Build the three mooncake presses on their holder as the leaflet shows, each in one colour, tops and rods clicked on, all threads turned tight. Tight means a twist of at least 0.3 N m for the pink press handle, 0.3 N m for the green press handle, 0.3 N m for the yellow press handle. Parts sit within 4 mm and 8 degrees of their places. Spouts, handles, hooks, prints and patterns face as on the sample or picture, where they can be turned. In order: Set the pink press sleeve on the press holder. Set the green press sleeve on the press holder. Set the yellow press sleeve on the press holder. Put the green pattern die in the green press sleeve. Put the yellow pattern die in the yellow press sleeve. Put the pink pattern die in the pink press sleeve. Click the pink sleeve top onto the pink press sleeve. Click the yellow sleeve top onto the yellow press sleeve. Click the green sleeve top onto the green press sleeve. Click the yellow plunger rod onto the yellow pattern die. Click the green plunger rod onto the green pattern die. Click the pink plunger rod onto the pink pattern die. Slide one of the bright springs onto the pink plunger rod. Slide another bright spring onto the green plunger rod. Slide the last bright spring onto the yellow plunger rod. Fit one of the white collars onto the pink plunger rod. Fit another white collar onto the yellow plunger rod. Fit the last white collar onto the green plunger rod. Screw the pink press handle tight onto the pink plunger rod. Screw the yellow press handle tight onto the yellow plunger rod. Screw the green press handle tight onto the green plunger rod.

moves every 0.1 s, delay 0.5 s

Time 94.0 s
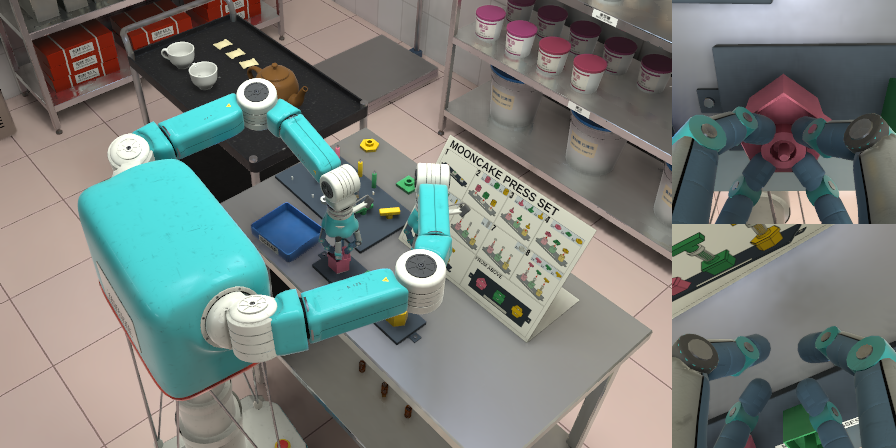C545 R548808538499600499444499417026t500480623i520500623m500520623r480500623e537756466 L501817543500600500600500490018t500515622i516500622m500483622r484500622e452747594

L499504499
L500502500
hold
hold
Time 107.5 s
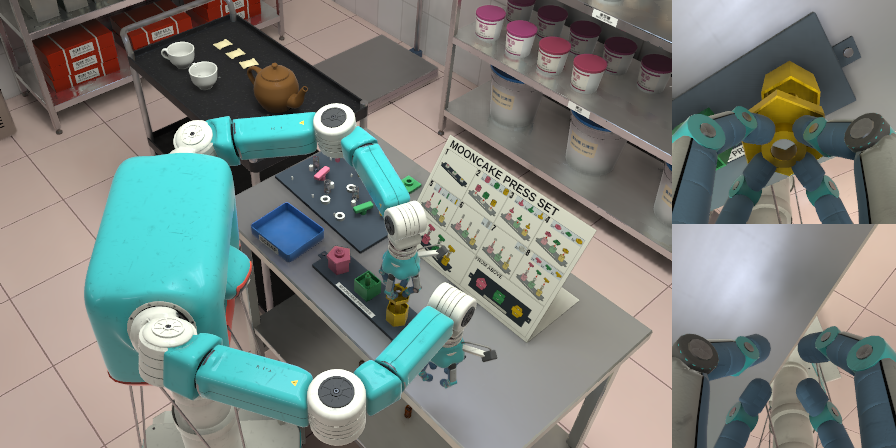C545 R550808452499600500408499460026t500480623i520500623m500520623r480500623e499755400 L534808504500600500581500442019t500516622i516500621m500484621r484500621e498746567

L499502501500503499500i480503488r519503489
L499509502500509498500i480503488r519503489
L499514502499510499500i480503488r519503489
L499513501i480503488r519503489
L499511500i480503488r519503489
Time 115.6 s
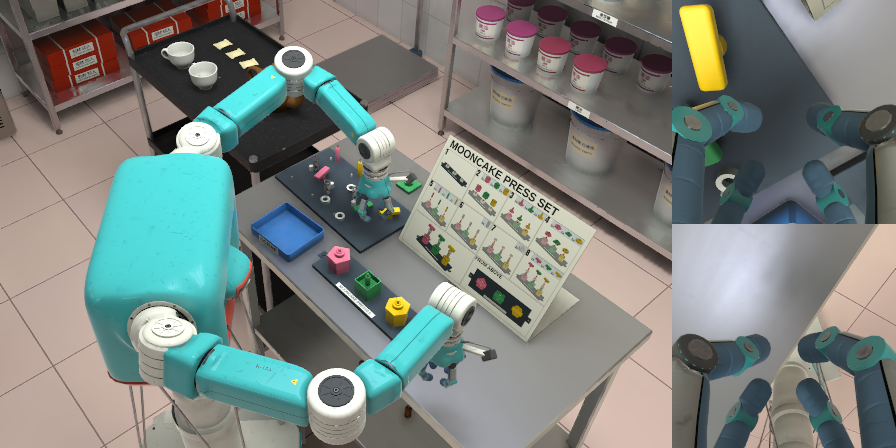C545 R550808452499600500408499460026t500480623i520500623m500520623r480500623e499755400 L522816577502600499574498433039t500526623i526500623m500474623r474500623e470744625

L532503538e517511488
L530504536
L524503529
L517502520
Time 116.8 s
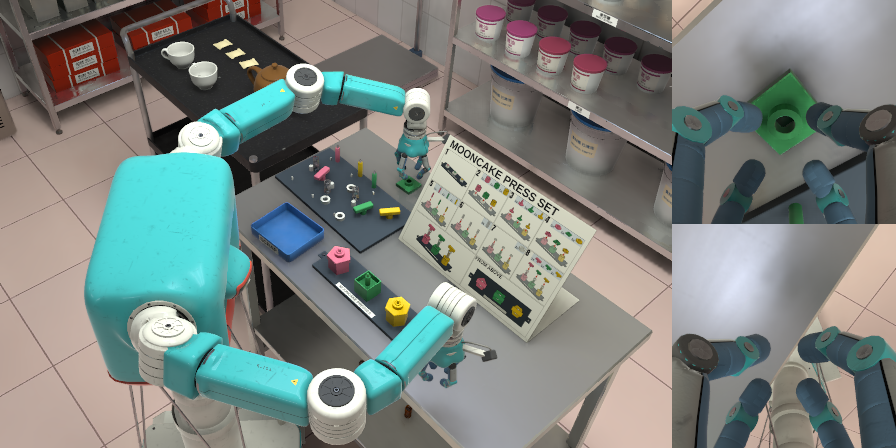C545 R550808452499600500408499460026t500480623i520500623m500520623r480500623e499755400 L548822621500600500574500433039t500526623i526500623m500474623r474500623e477754620

L499501500i501500501r499500501
hold
hold
L499500501t500496500i497500500m500503500r504500500
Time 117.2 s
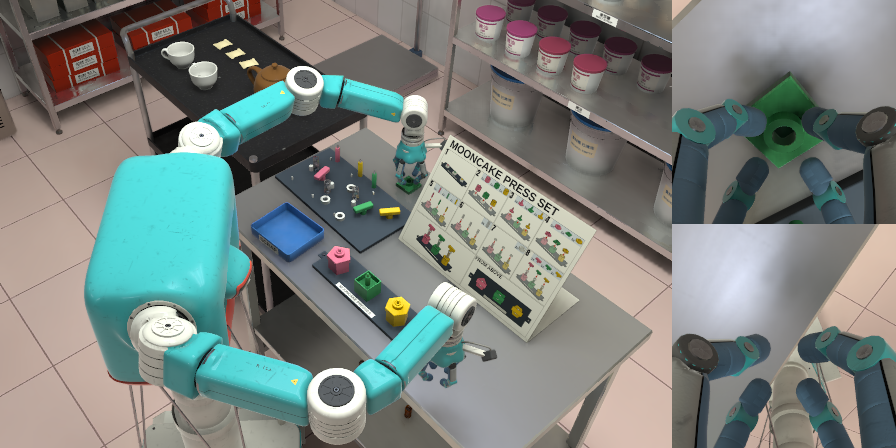C545 R550808452499600500408499460026t500480623i520500623m500520623r480500623e499755400 L547828621500600500574500433031t500523622i522500622m500478622r477500623e476756621

L499501501t500494500i496500500m500504500r505500500
L499501500t500499500i495500500
Li495500500m500504500r505500500
Lt500493498i492500497m500508497r509500497
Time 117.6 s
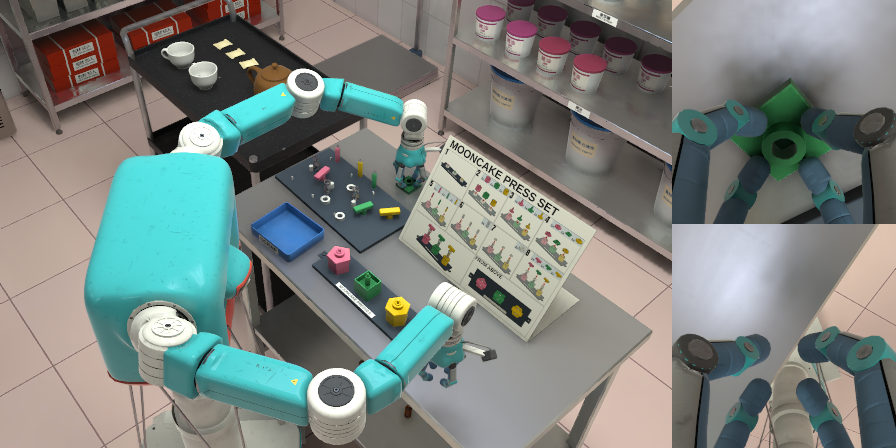C545 R550808452499600500408500460026t500480623i520500623m500520623r480500623e499755400 L547830621500600500574500433031t500523623i522500623m500478623r478500623e477758621

Lt500486494i484500492m500516492r517500491
Lt500481491i478500487m500522487r523500486
L499498500
L499488500t500486492r521500488
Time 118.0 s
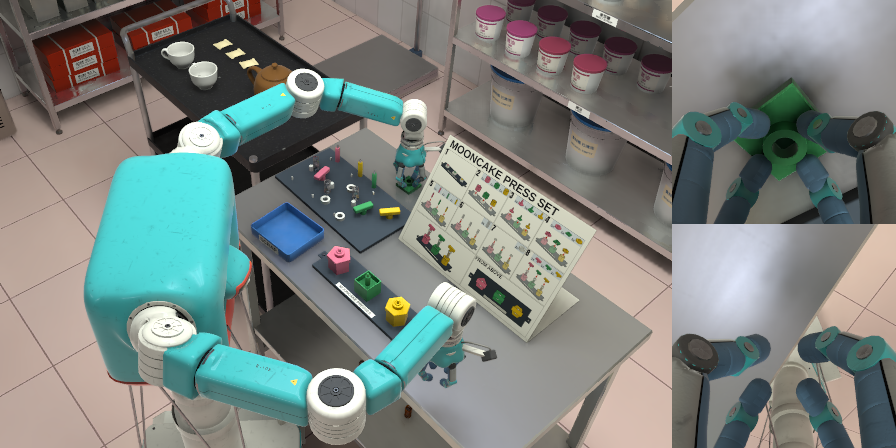C545 R550808452499600501408500460026t500480623i520500623m500520623r480500623e499755400 L547830621500600500574500433025t500519623i520500623m500481623r480500623e477758621

L497477497t500486492
L489474485
L480477472501501500500
L474483462
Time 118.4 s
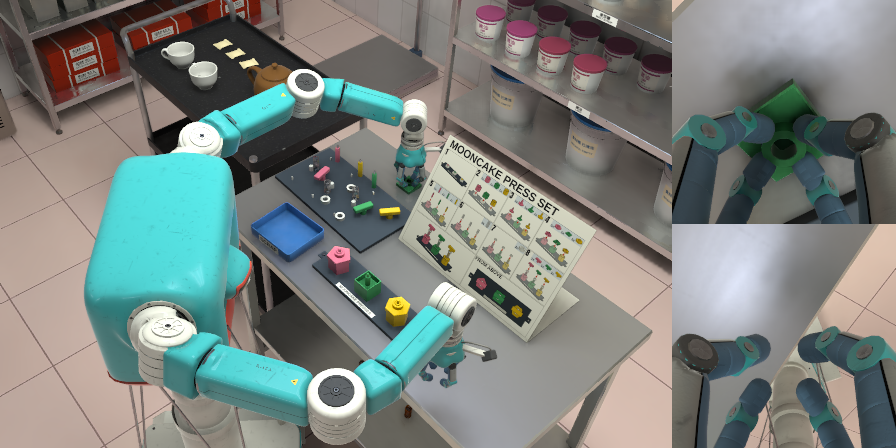C545 R550808452499600500408499460026t500480623i520500623m500520623r480500623e499755400 L547830621500600500574500433019t500516622i516500622m500484622r484500622e477758621

L471488457
L470490456
L471490455
L473490453
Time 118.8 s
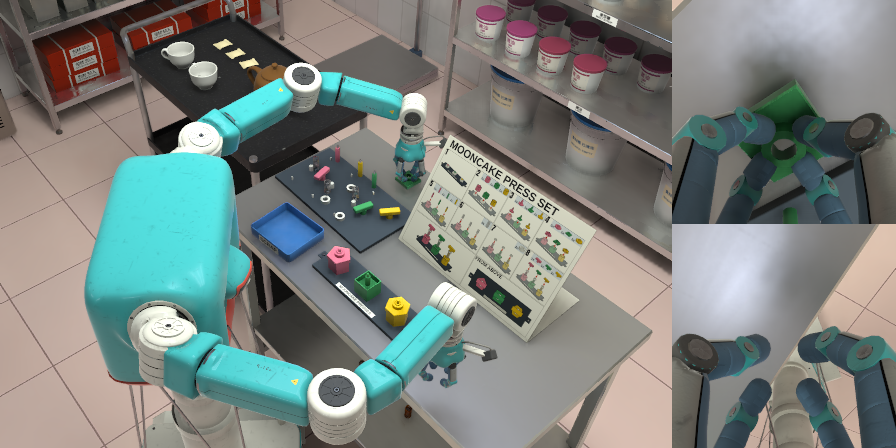C545 R550808452499600500408499460026t500480623i520500623m500520623r480500623e499755400 L545823618500600500574500433018t500516622i516500622m500484622r484500622e474753623

L476490452500501501500e506491493
L480490452e511490488
L482490451
L485490450
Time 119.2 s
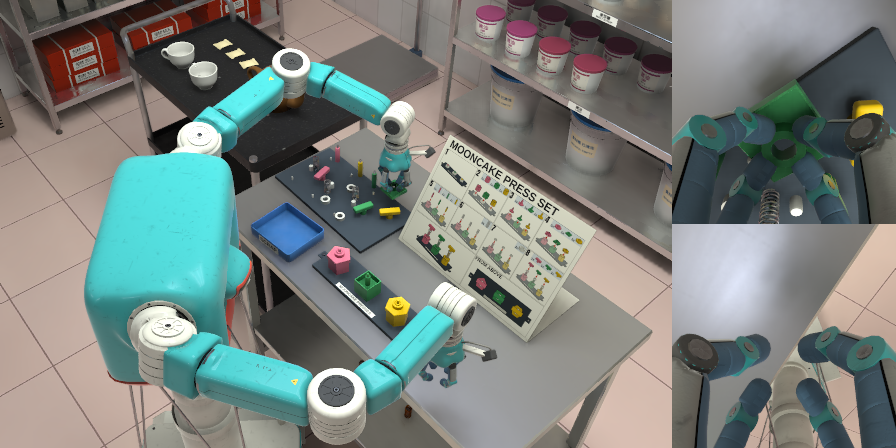C545 R550808452499600500408499460026t500480623i520500623m500520623r480500623e499755400 L534817600501600501573500432018t500516622i516500622m500484622r484500622e468747627

L488489448
L491490448i479499488r520499488
L493490448500501500500i479499488r520499488
L494490448i479499488r520499488
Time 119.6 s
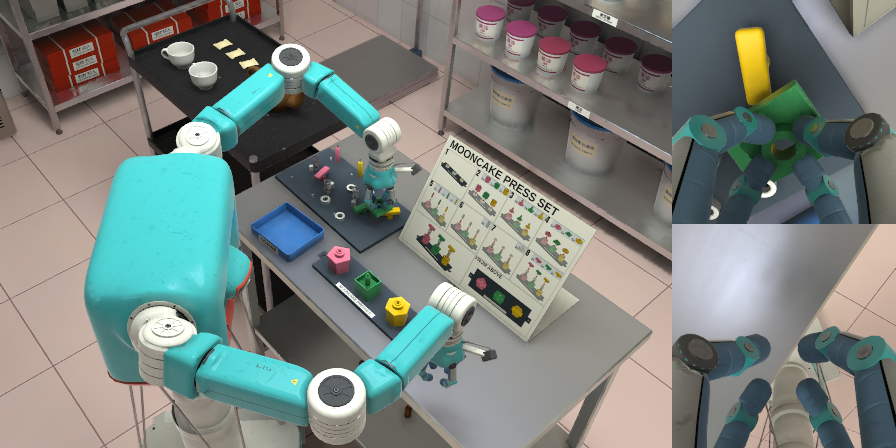C545 R550808452499600500408499460026t500480623i520500623m500520623r480500623e499755400 L524814579501600501573500431018t500516622i516500622m500484622r484500622e470743625

L495490448i479499488r520499488
L495490449i479498488r520498488e520494459
L495493453i479498488r520498488
L496503467i479498488r520498488
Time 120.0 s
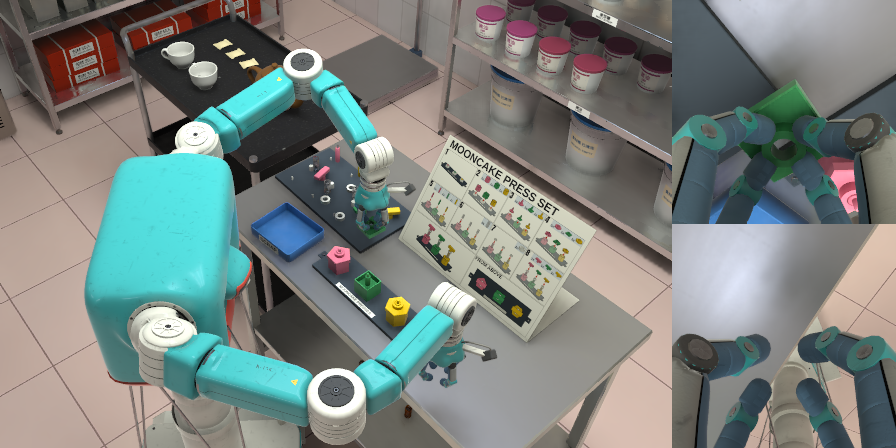C545 R550808452499600500408499460026t500480623i520500623m500520623r480500623e499755400 L519810556501600501573500431018t500516622i516500622m500484622r484500622e479741615

L497512483i479498488r520498488
L499509494i479498488r520498488
L499502498i479498488r520498488
Li479498488r520498488
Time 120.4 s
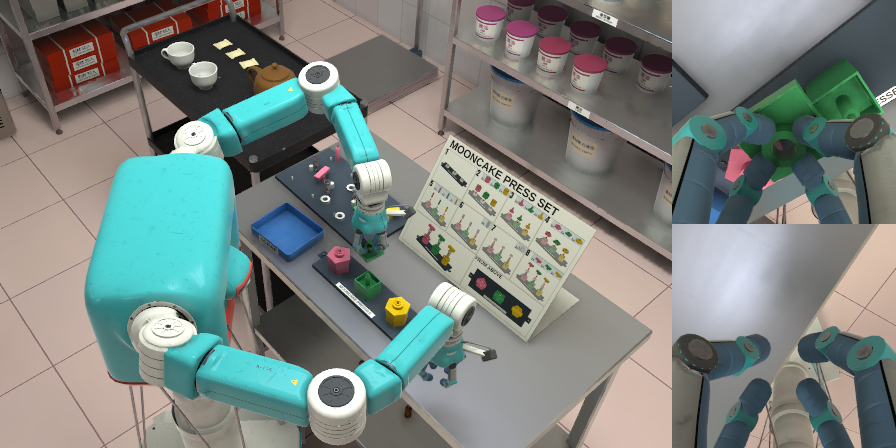C545 R550808452499600500408499460026t500480623i520500623m500520623r480500623e499755400 L518806533500600501572500431018t500516622i516500622m500484622r484500622e489739599

L499499500500501500500i479498488r520498488
Li479498488r520498488
Li479498488r520498489
L499500500500499500500t500485492i479498488r520498489
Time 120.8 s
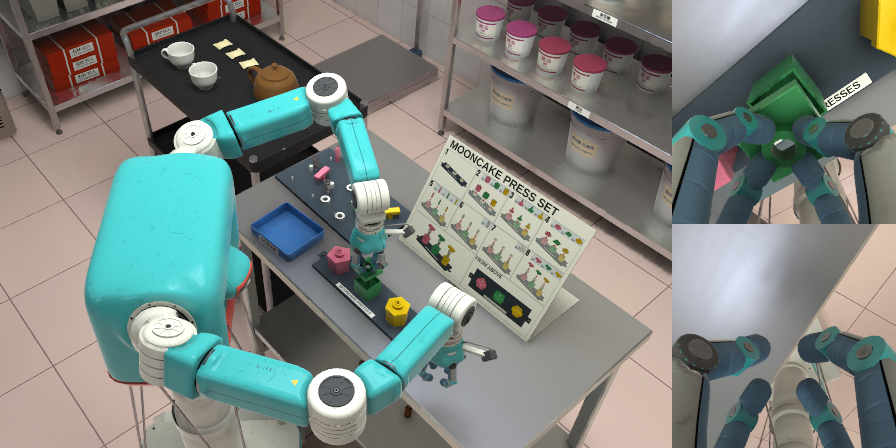C545 R550808452499600500408499460026t500480623i520500623m500520623r480500623e499755400 L517809524500600501572500431018t500516622i516500622m500484622r484500622e493741590

L499505500499495499500i479498488r520498489
L499511500499492498500i479497488r520497488
L499512500i479497488r520497488
L499511500i479497488r520497488
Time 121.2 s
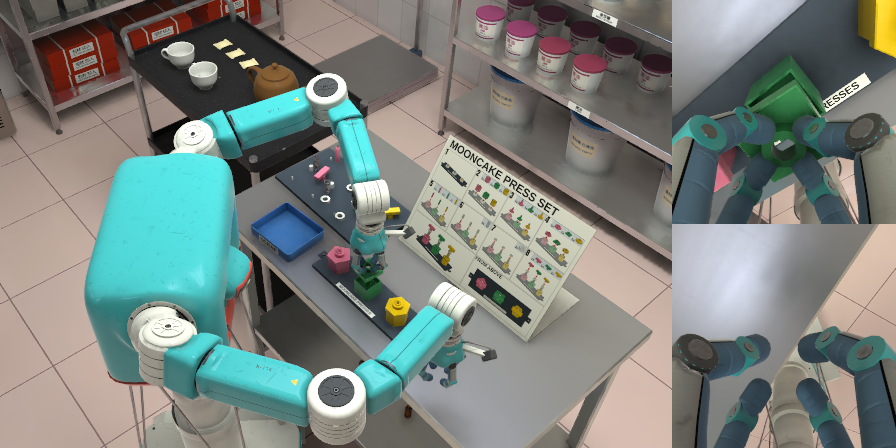C545 R550808452499600500408499460026t500480623i520500623m500520623r480500623e499755400 L517809523500600500572500430018t500516622i516500622m500484622r484500622e493741590

L500510500i479497488r520497489
L500509500i479497488r520497489
L499508500i479497488r520497489
L499508500i480497488r520497489
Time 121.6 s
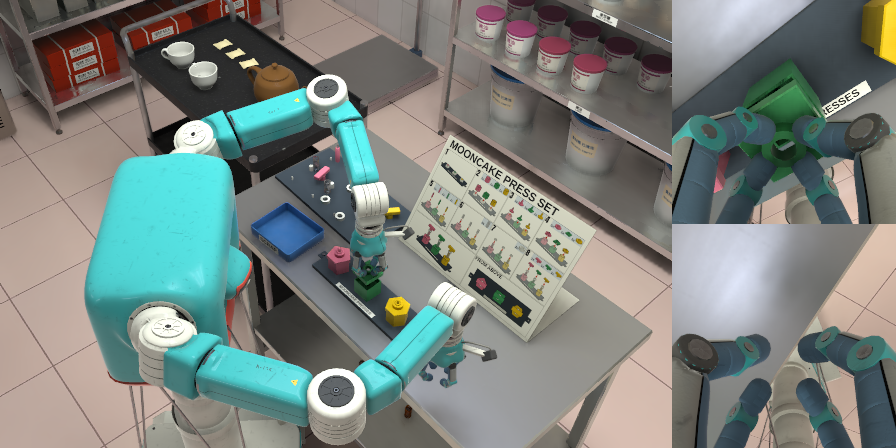C545 R550808452499600500408499460026t500480623i520500623m500520623r480500623e499755400 L517812523502600500576498435018t500516622i516500622m500484622r484500622e493742591

L499509500i480497488r520497489
L499512500500499500500i480497488r520497489
L499512501
hold
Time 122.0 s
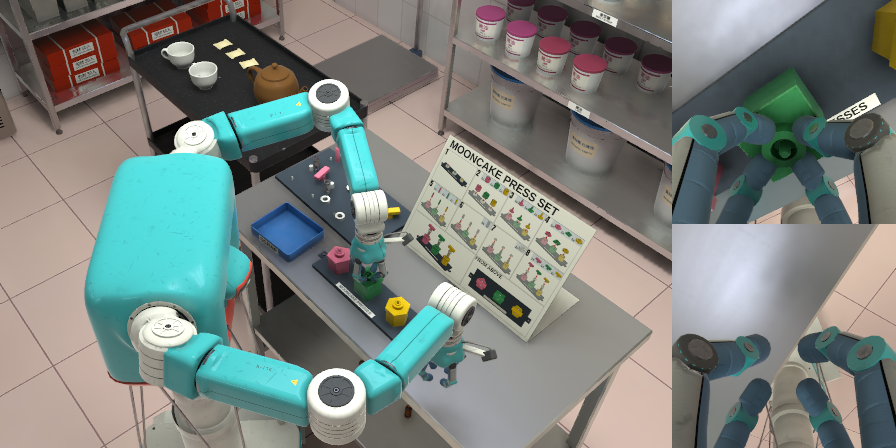C545 R550808452499600500408499460026t500480623i520500623m500520623r480500623e499755400 L517817523502600500577498436018t500516622i516500622m500484622r484500622e494745590

L499507501
L499501501
L499497501
L499493501
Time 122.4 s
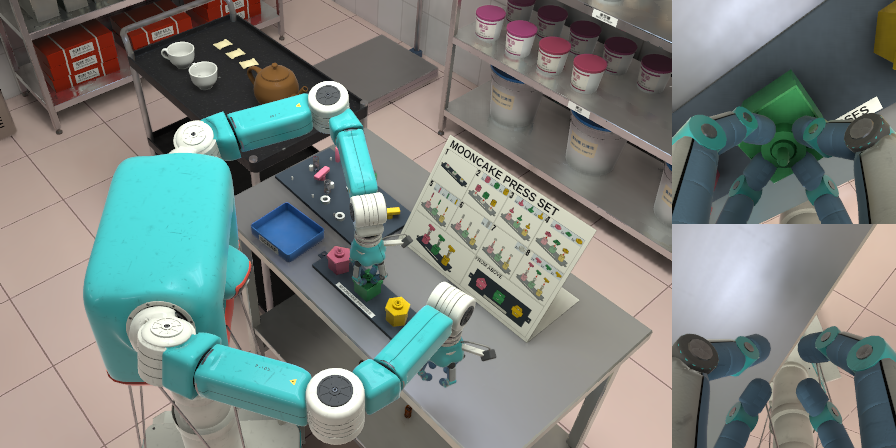C545 R550808452499600500408500460026t500480623i520500623m500520623r480500623e499755400 L517818523503600499577497436018t500516622i516500622m500484621r484500621e494746590

L499493500r521500488
hold
hold
L500501500
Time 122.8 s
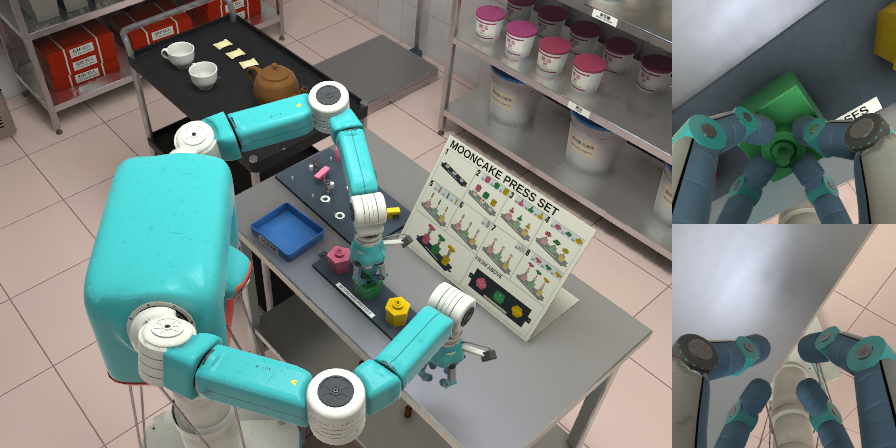C545 R550808452499600500408499460026t500480623i520500623m500520623r480500623e499755400 L517818523502600499577498437018t500516622i516500622m500484621r484500622e494746590

L499503500
L499504501
hold
L500501500
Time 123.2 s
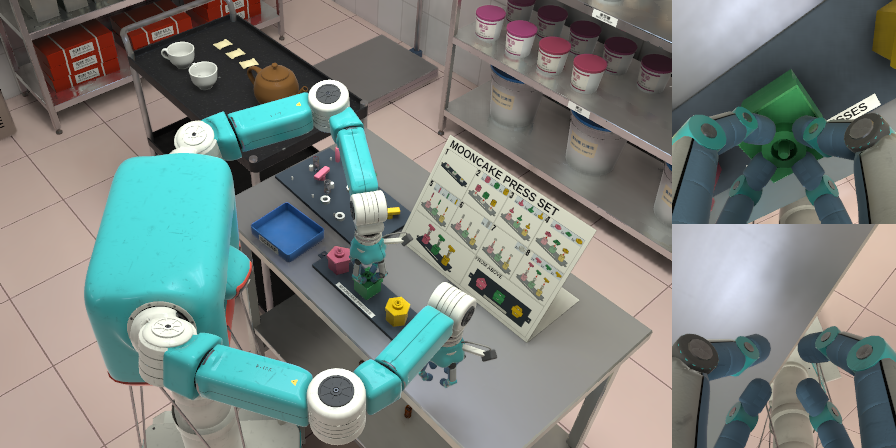C545 R550808452499600500408499460026t500480623i520500623m500520623r480500623e499755400 L517817523502600499577498437018t500516622i516500622m500484621r484500622e494745590

hold
hold
Lt500489494i485500492m500516492r516500491
L499500500t500496499i495500498m500506498r506500498
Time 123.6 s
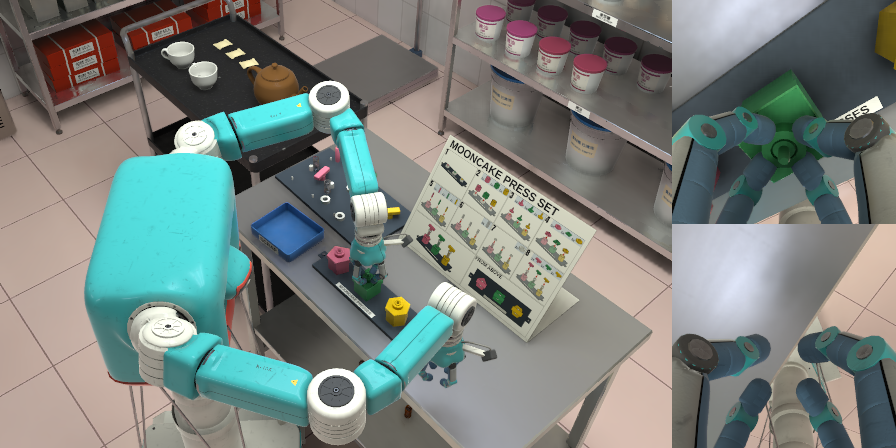C545 R550808452499600500408500460026t500480623i520500623m500520623r480500623e499755400 L517818523502600499577498437018t500516622i516500622m500484621r484500622e494746590

Lt500501500i501500500m500499500r499500500
L500497500t500502500i502500500m500498500r498500500
L499488500t500503500i503500500m500497500r497500500
L499478502t500504500i504500500m500496500r496500500
L500474514t500507500i506500500m500493500r493500500
L501476528500499500500i506500501m500494501r494500501
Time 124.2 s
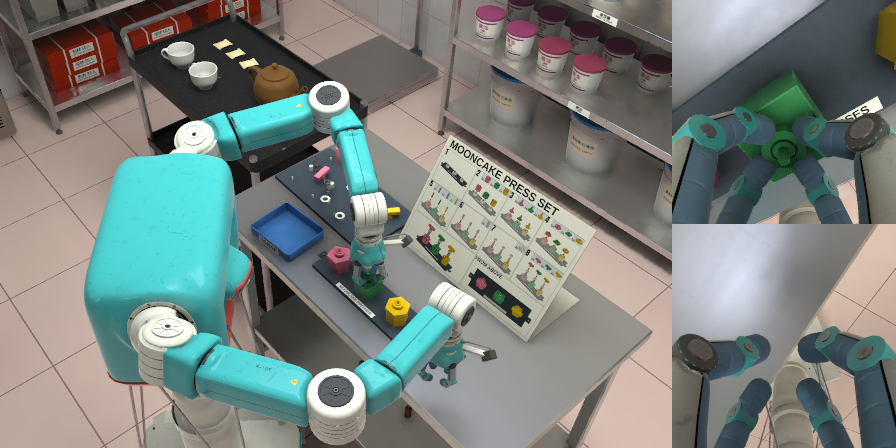C545 R550808452499600500408500460026t500480623i520500623m500520623r480500623e499755400 L517818523502600499577498437019t500516622i516500622m500484622r484500622e494746590

L502486542500498501500m500495501r495500501
L504497550500498500500e480496538
L504502553500498500500e477498539
L503501553500498501500i501500500r499500500e476500536
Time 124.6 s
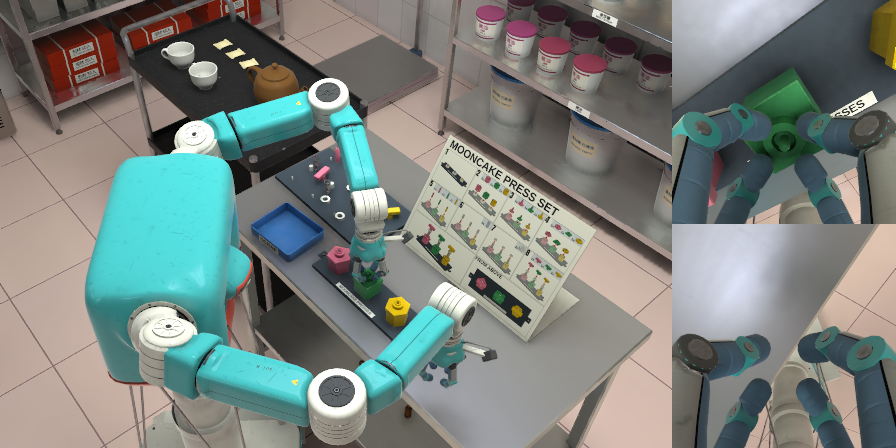C545 R550808452499600500408499460026t500480623i520500623m500520623r480500623e499755400 L517815523502600499577498437024t500519623i519500622m500481622r481500622e493744591

L502501553500498501500e475501533
L502502553500498500500
L501501553500498500500
L500501553500498500500
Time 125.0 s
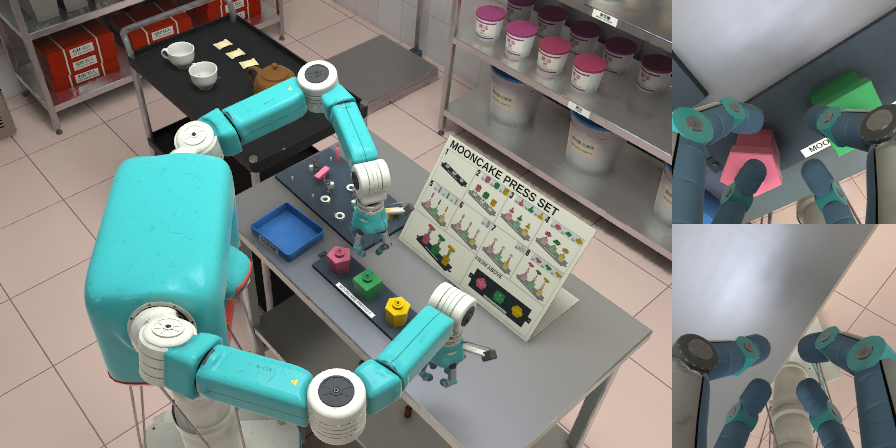C545 R550808452499600501408499460026t500480623i520500623m500520623r480500623e499755400 L518808538502600500579498438037t500525623i525500623m500475623r475500623e486740605

L499501552501498500500m500499500
L497502552501498500500
L496501553500498500500
L495501553500498500500e472497516
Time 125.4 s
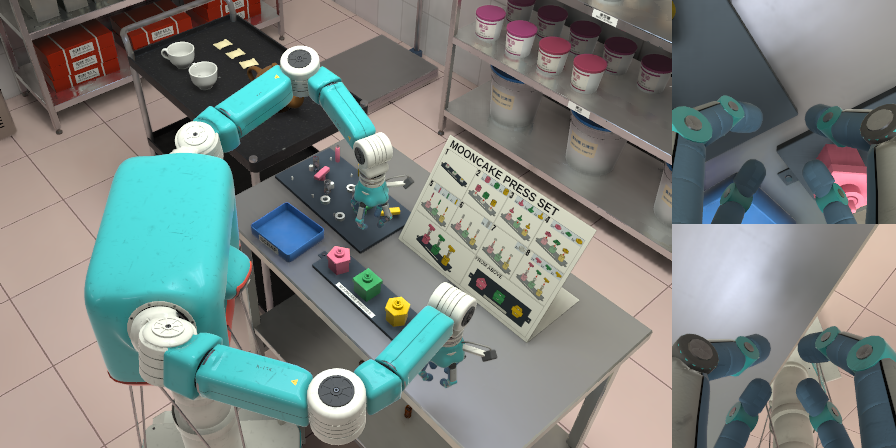C545 R550808452499600501408499460026t500480623i520500623m500520623r480500623e499755400 L519809561501600499581499441038t500526623i526500623m500475623r474500623e475740620

L493501552500498500500
L493501552
L492502551500498500500
L492501548
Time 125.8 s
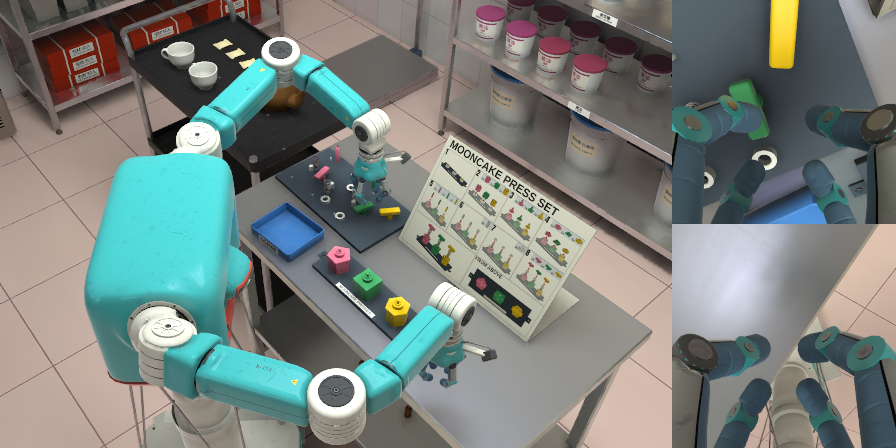C545 R550808452499600501408499460026t500480623i520500623m500520623r480500623e499755400 L519811588501600500583499444038t500526623i526500623m500474623r474500623e462741631

L494500538501499500500
L496500526501499500500
L497500513
L498499504
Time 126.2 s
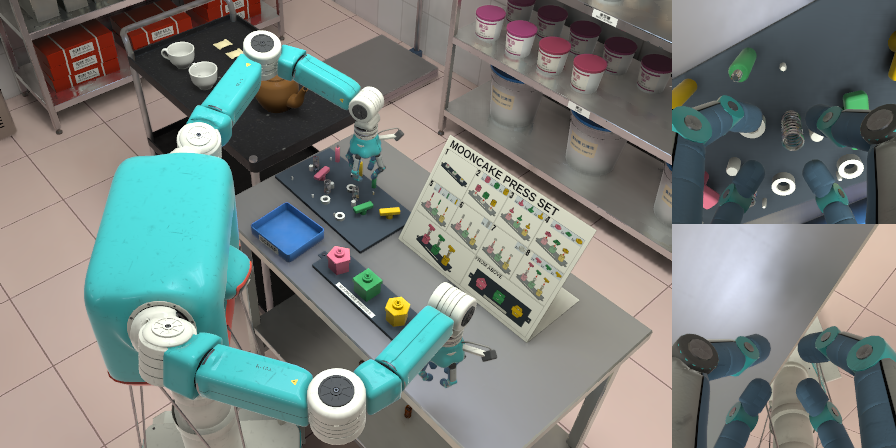C545 R550808452499600501408499460026t500480623i520500623m500520623r480500623e499755400 L516812611501600500584499446038t500526623i526500623m500474623r474500623e450740637

L499498500
hold
L500500500t500497500i496500500m500504500r504500500
L501506499
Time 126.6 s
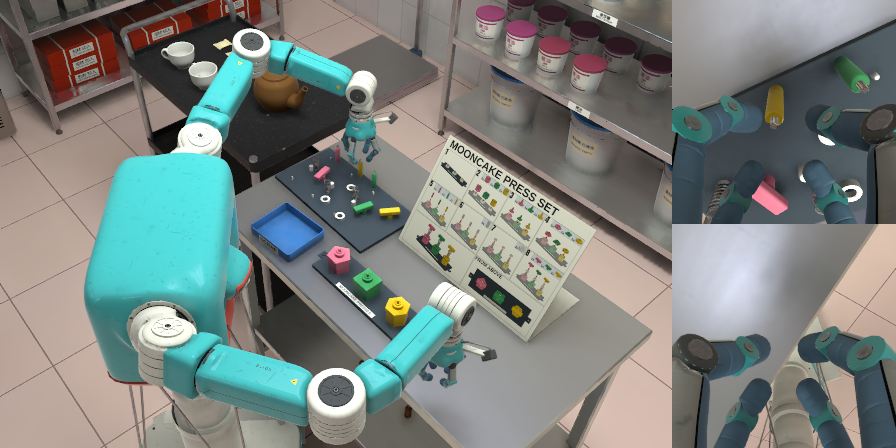C545 R550808452499600500408499460026t500480623i520500623m500520623r480500623e499755400 L513813628500600500585500448038t500526623i526500623m500474623r474500623e444741639

L501512498t500496500i496500500m500504500r504500500
L500516499t500497499i494500498m500506498r506500498
L500516500t500499500i499500500m500502500r501500500
L499514500t500496499i493500498m500507498r507500498
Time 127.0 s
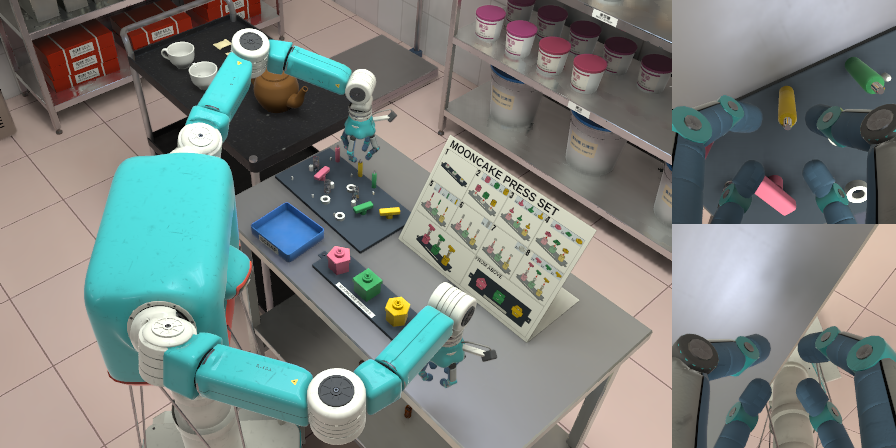C545 R550808452499600500408499460026t500480623i520500623m500520623r480500623e499755400 L513813629500600501585500448038t500526623i526500623m500474623r474500623e443741640

L499510500t500500501i501500501m500499501r499500501
L499505500t500497499i494500498m500506498r506500498
Lt500502501i503500501m500497501r497500501
Lr497500501
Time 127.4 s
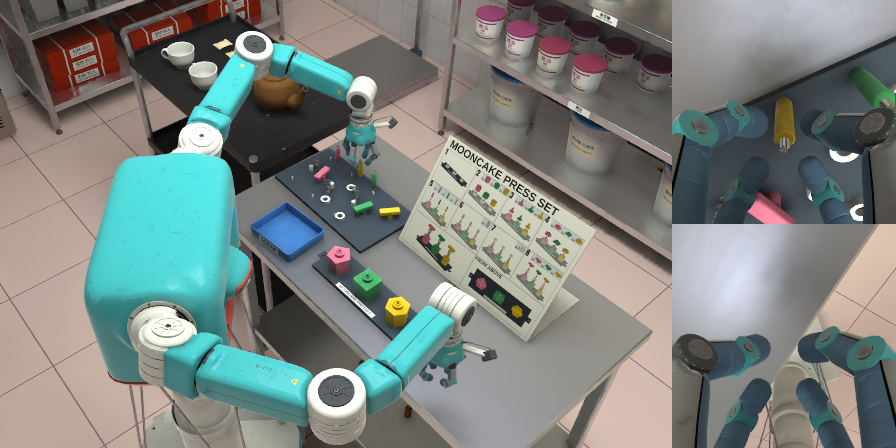C545 R550808452499600500408499460026t500480623i520500623m500520623r480500623e499755400 L514819629500600500585500448029t500521622i521500622m500479622r480500622e445742639

hold
Lt500497501i498500501m500502501r502500501
Lt500489500i490500500m500510500r510500500
Lt500492497i488500495m500511495r512500495
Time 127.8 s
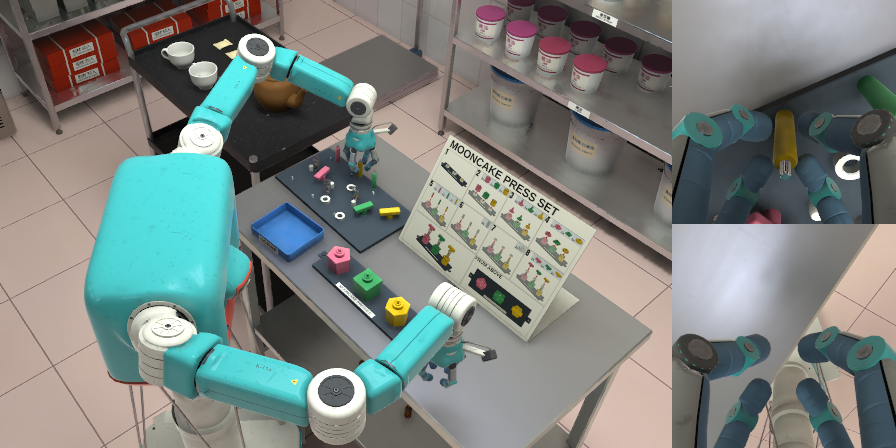C545 R550808452499600500408499460026t500480623i520500623m500520623r480500623e499755400 L514823629500600501585500448024t500519622i518500622m500482622r482500622e446744639

Lt500497500i498500500m500502500r503500500
Lt500497501i497500501m500503501r504500501
Lt500489495i485500492m500515493r515500492
Lt500477484i469500476m500531476r531500475
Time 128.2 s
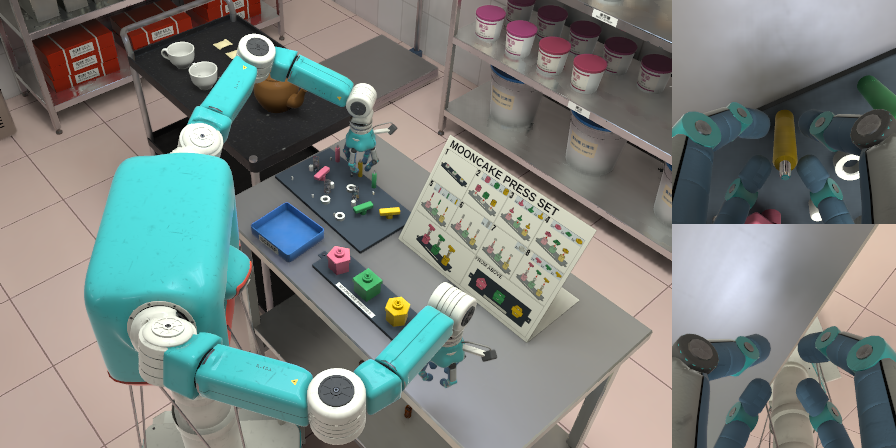C545 R550808452499600500408499460026t500480623i520500623m500520623r480500623e499755400 L514823629500600501585500448026t500520623i520500623m500480623r480500623e446744639

Lt500473478i464500467m500536467r536500466
L499497500t500478483i469500474m500531474r531500474
L499488500t500479485i470500476m500529476r529500476
L500478497t500480486m500529477r529500477
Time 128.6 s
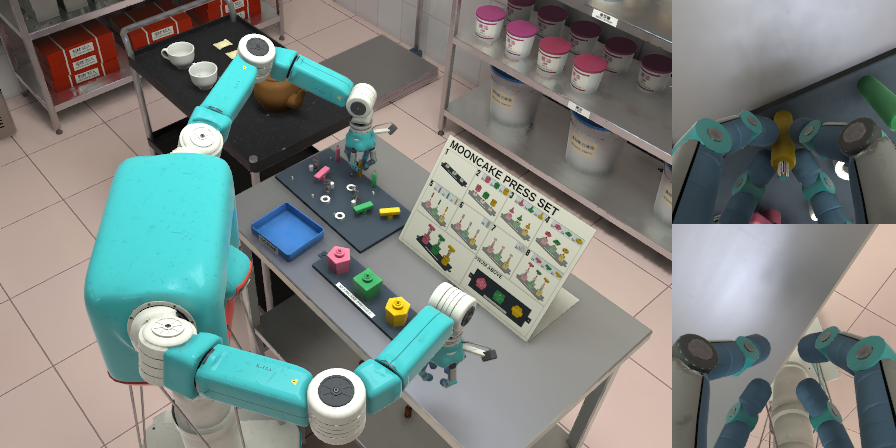C545 R550808452499600500408499460026t500480623i520500623m500520623r480500623e499755400 L514823629500600501585500448013t500513623i513500623m500487623r487500623e446744639

L501476484i471500477e502490497
L503480468
L505486456
L507491452m500528478r528500478
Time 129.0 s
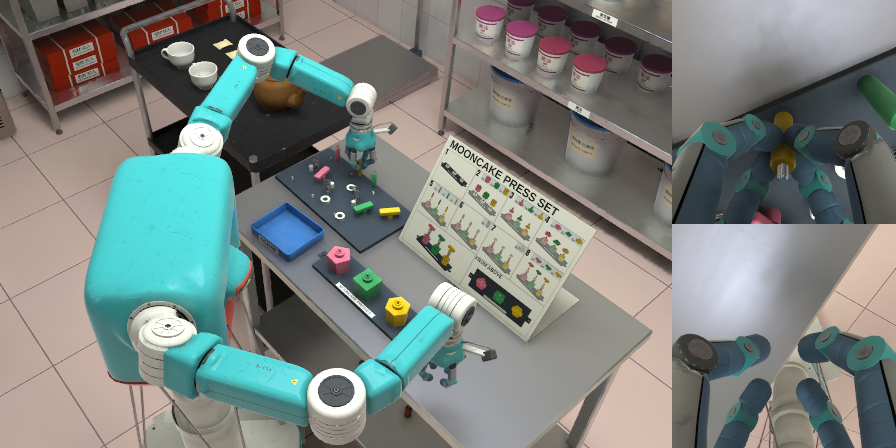C545 R550808452499600500408499460026t500480623i520500623m500520623r480500623e499755400 L514822629500600501585500448006t500509621i510500621m500490621r491500621e446744639

L507494450
L507494449
L506493448
L506493449e528497482
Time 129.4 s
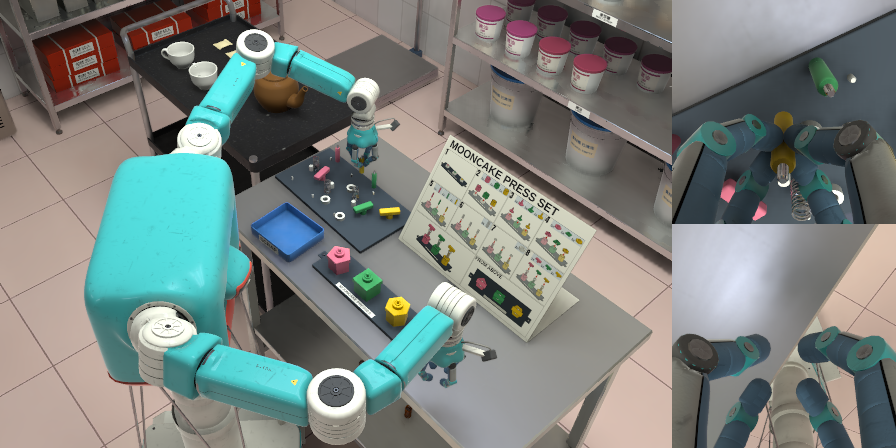C545 R550808452499600500408499460026t500480623i520500623m500520623r480500623e499755400 L515813619501600501585500448006t500509621i510500621m500490621r490500621e446741638

L507494449
L507494449
L506493450
L506493450
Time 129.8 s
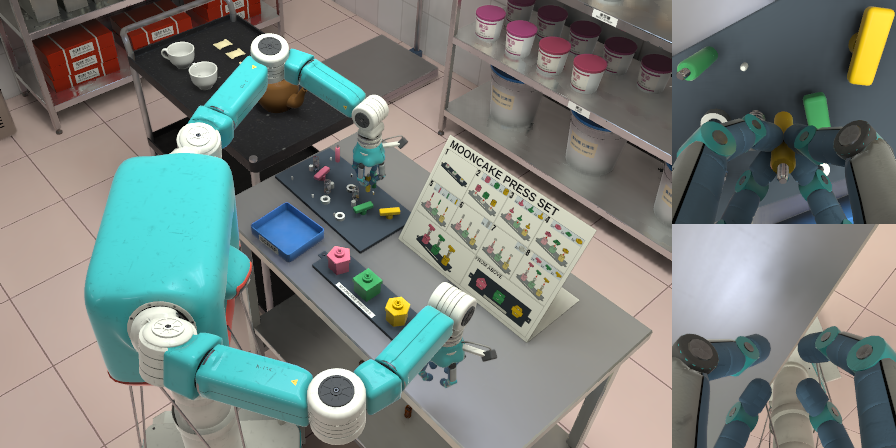C545 R550808452499600500408499460026t500480623i520500623m500520623r480500623e499755400 L519811597501600500585500448006t500509621i510500621m500490621r490500621e456741634

L507493449
L507493449e527496465
L506494450
L506494449
